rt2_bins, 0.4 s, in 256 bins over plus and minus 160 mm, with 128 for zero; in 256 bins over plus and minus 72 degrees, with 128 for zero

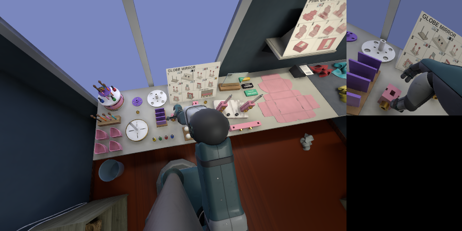R 24 583 103, -21 6 -98, 26 97 0, 56, tips 15 11 125, 24 82 126, 6 83 126. Base. Head 80 67. Camera -50 231 913, 7 38 -92, 99 -17 0

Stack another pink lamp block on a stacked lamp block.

0 128 128 126 128 128 128 102 128 128 128 128 128 128 128 129 128 128 128 128 128 128
